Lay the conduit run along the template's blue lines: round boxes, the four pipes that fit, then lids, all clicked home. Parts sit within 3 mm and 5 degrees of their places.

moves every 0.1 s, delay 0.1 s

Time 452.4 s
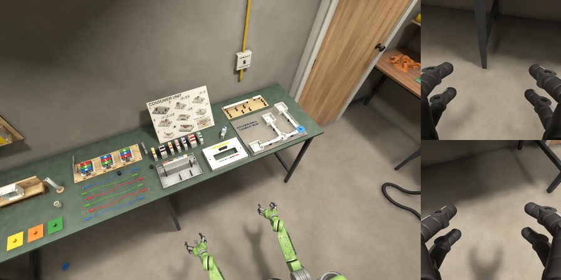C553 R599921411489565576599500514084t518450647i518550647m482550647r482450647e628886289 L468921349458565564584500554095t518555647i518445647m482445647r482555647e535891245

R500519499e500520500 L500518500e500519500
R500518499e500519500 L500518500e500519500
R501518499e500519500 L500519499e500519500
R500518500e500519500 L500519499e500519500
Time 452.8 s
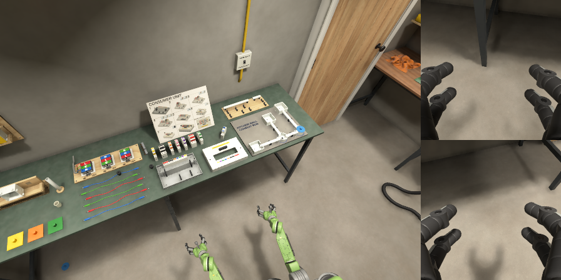C553 R599930410489565576599500514084t518450647i518550647m482550647r482450647e628895289 L467930349458565564584500554095t518555647i518445647m482445647r482555647e535899245

R500517500e500519500 L500517499e500519500
R500517500e500519500 L500517500e500519500
R501518500e500519500 L500518500e500519500
R500519500e500519500 L500519500e500519500
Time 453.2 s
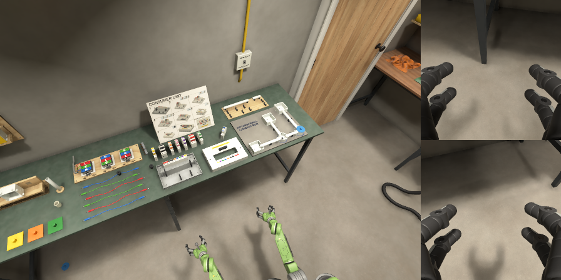C553 R599938410489565576599500514084t518450647i518550647m482550647r482450647e628903289 L467938349458565564584500555095t518555647i518445647m482445647r482555647e535908245

R500519499e500519500 L500519500e500519500
R500517499e500519500 L501517500e500519500
R500517500e500519500 L501517499e500519500
R500518500e500519500 L500518499e500519500
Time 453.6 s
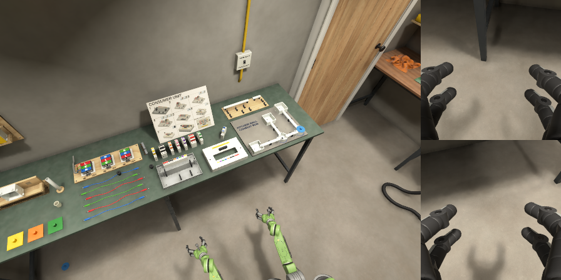C553 R599946410489565576599500514084t518450647i518550647m482550647r482450647e628911289 L468946349458565564584500555095t518555647i518445647m482445647r482555647e535916245

R500519500e500519500 L500518500e500519500
R500518499e500518500 L500517500e500519500
R500517499e500518500 L500517500e500519500
R500519500e500519500 L500519499e500519500
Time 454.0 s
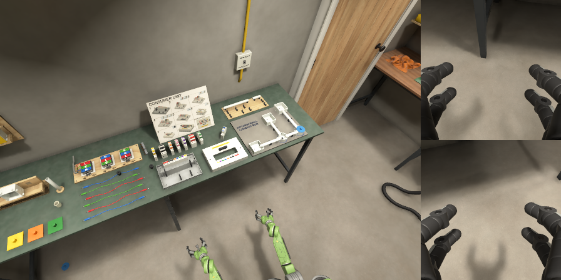C553 R599954410489565576599500514084t518450647i518550647m482550647r482450647e628919289 L467954349458565564584500555095t518555647i518445647m482445647r482555647e535924245

R501519500e500519500 L500519499e500519500
R501519500e500519500 L500519500e500519500
R500518500e500519500 L500518500e500518500
R500517499e500518500 L500517500e500518500
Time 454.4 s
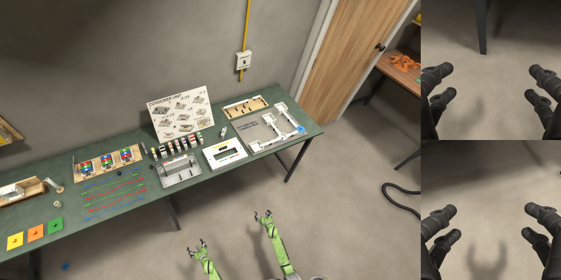C553 R599962411489565576599500514084t518450647i518550647m482550647r482450647e628927289 L467962349458565564584500555095t518555647i518445647m482445647r482555647e535932245

R500516499e500518500 L500516500e500518500
R500517500e500518500 L500517500e500518500
R500518500e500518500 L501518499e500518500
R500517500e500518500 L500517499e500518500
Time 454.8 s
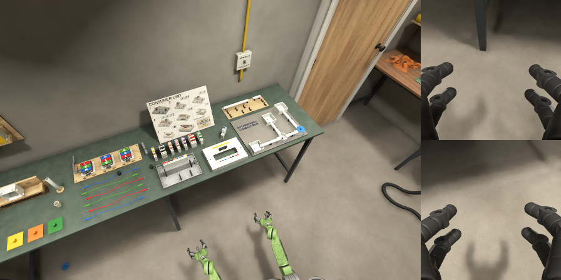C553 R599970410489565576599500514084t518450647i518550647m482550647r482450647e628935289 L467970349458565564584500555095t518555647i518445647m482445647r482555647e535940245

R500517500e500518500 L500517500e500518500
R500517500e500518500 L500517500e500518500
R500515500e500517500 L500515500e500518500
R500512499e500517500 L500512500e500517500
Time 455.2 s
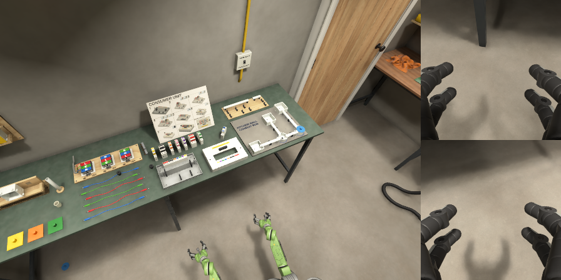C553 R599978410489565576599500514084t518450647i518550647m482550647r482450647e628943290 L467978349458565564584500554095t518555647i518445647m482445647r482555647e535948245

R500508499e500513500 L500508500e500513501
R500504500e500507500 L501504500e500507500
L500501500
hold
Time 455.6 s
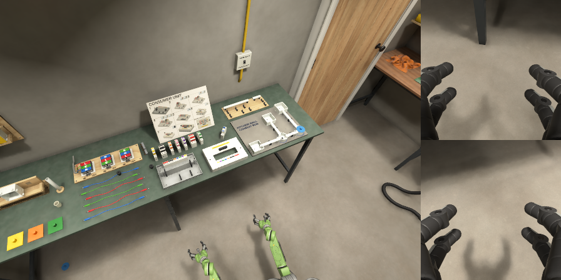C553 R599981410489565576599500514084t518450647i518550647m482550647r482450647e628948290 L468981349458565564584500555095t518555647i518445647m482445647r482555647e535953245

hold
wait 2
B500503500
B501507500
B502513500
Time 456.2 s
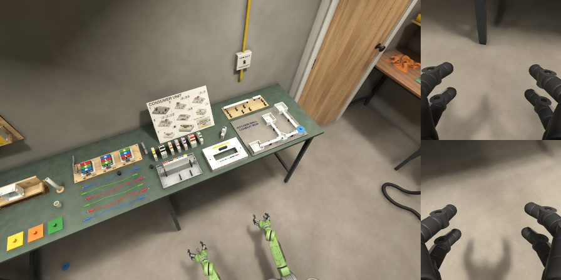C553 R599981410489565576599500514084t518450647i518550647m482550647r482450647e627948290 L467981349458565564584500555095t518555647i518445647m482445647r482555647e534953245

B502520500
B502526500
B503531500
B504536500
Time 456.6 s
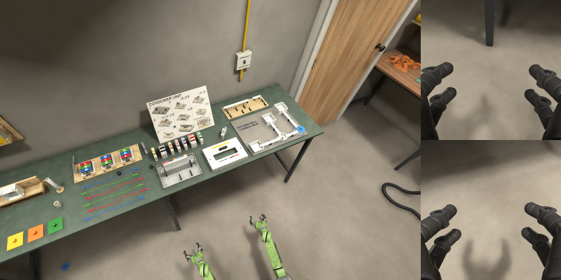C553 R590981408489565576599500514084t518450647i518550647m482550647r482450647e620948287 L458981346458565564584500555095t518555647i518445647m482445647r482555647e527953243

B505541500
B505546500
B505551500
B506555500
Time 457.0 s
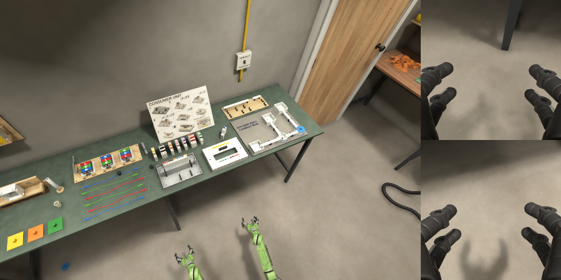C553 R572981403489565576599500514084t518450647i518550647m482550647r482450647e603948283 L440981341458565564584500555095t518555647i518445647m482445647r482555647e510953238

B507558499
B507562499
B507565500
B507568500
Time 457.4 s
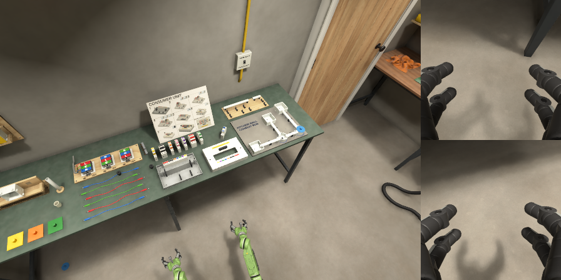C553 R547981396489565576599500514084t518450647i518550647m482550647r482450647e579948276 L416981335458565564584500554095t518555647i518445647m482445647r482555647e486953231

B508570500
B508571500
B508572500
B508574500
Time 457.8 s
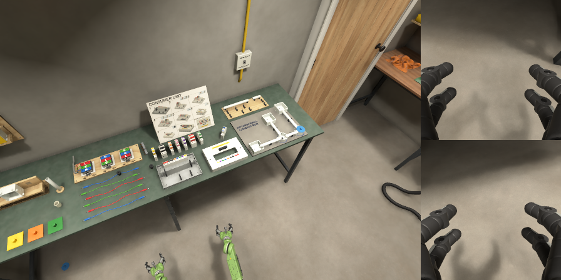C553 R518981387489565576599500514084t518450647i518550647m482550647r482450647e550948268 L386981326459565564584500554095t518555647i518445647m482445647r482555647e457953223

B508574500
B508574500
B508574499
B508573499
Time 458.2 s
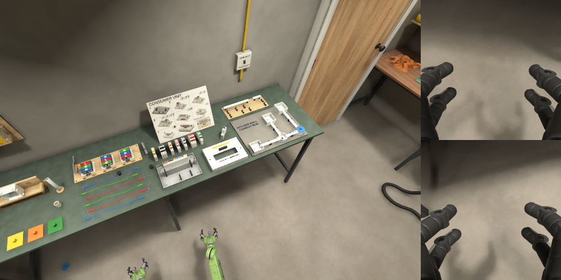C553 R487981379489565576599500514084t518450647i518550647m482550647r482450647e519948259 L355981317459565564584500554095t518555647i518445647m482445647r482555647e426953215

B507571500
B507568500
B507566500
B507564500
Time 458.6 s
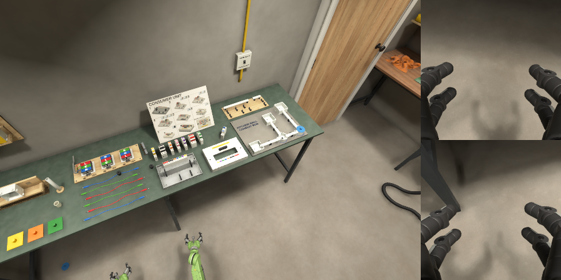C553 R458981370490565576599500514084t518450647i518550647m482550647r482450647e490948250 L326981309459565564584500554095t518555647i518445647m482445647r482555647e396953206

B507561500
B506557500
B506552500
B505548500
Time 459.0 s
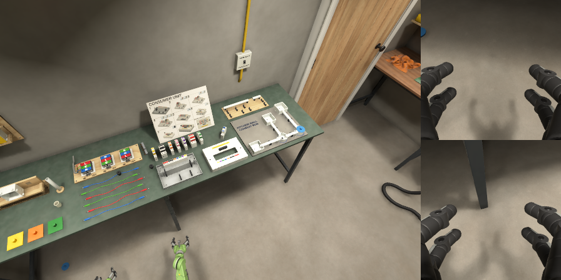C553 R433981363490565576599500514084t518450647i518550647m482550647r482450647e464948243 L301981302459565564584500554095t518555647i518445647m482445647r482555647e371953199

B505544499
B504539499
B504533500
B503528500
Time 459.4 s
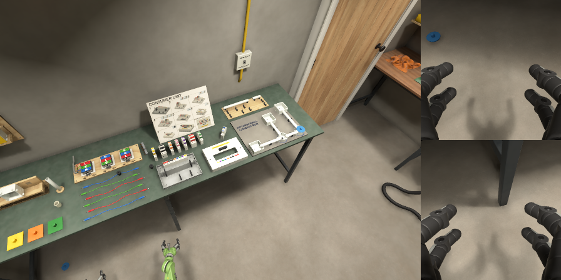C553 R416981358490565576599500513084t518450647i518550647m482550647r482450647e445948238 L284981298459565564584500554095t518555647i518445647m482445647r482555647e352953194

B502522500
B501516500
B501511500
hold
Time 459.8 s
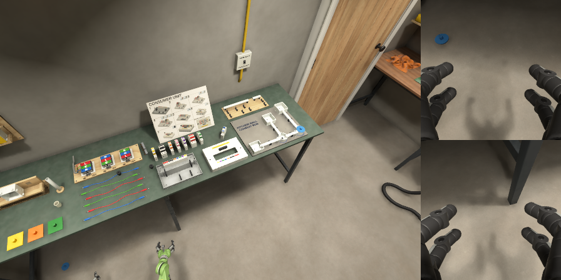C553 R407981356490565576599500514084t518450647i518550647m482550647r482450647e436948235 L275981295459565564584500554095t518555647i518445647m482445647r482555647e343953191

B504504500
B510510500
B518519500
B526528500
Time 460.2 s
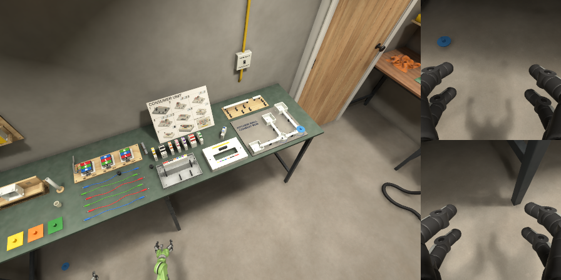C553 R403981357489565576599500514084t518450647i518550647m482550647r482450647e432948236 L271981296458564564584500554095t518555647i518445647m482445647r482555647e339953192

B532534501
B538540501
B542544500
B544547500
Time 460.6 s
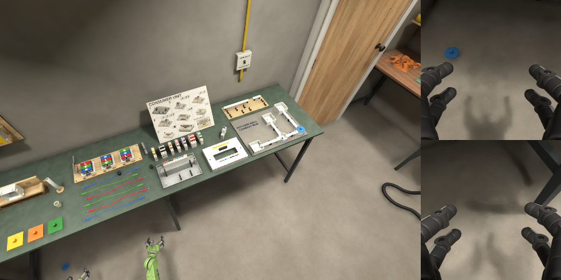C553 R383981365489565576599500514084t518450647i518550647m482550647r482450647e414948243 L251981304458565564584500554095t518555647i518445647m482445647r482555647e321953199

B545548500
B545547500
B543545500
B539542501
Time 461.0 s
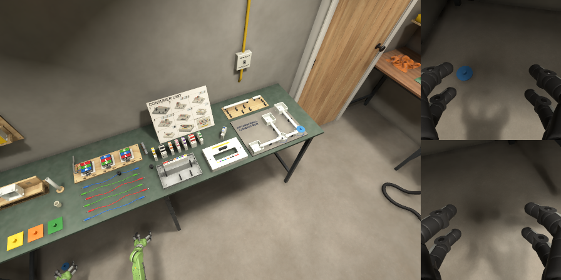C553 R357981375490565576599500514084t518450647i518550647m482550647r482450647e388948253 L225981314459565564584500554095t518555647i518445647m482445647r482555647e295953209

B534536501
B528530500
B521522500
B513514500
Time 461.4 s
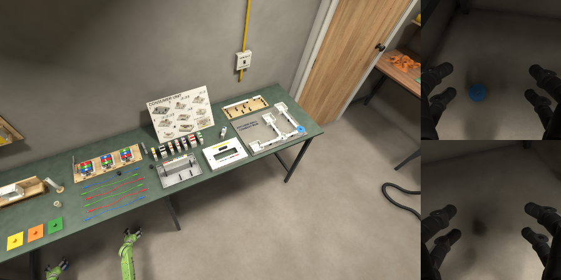C553 R338981383490565576599500514084t518450647i518550647m482550647r482450647e368948261 L206981322459565564584500554095t518555647i518445647m482445647r482555647e274953217

hold
hold
hold
hold
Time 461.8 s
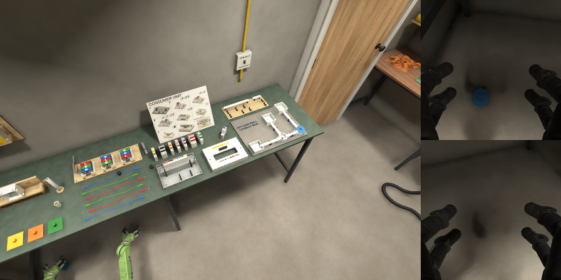C553 R335981384489565576599500514084t518450647i518550647m482550647r482450647e363948263 L203981323459564564584500554095t518555647i518445647m482445647r482555647e270953219

hold
hold
hold
L498505500499500500500t500494500i500505500m500505500r500494500
L496512501498500499500t500489500i500510500m500511500r500489500
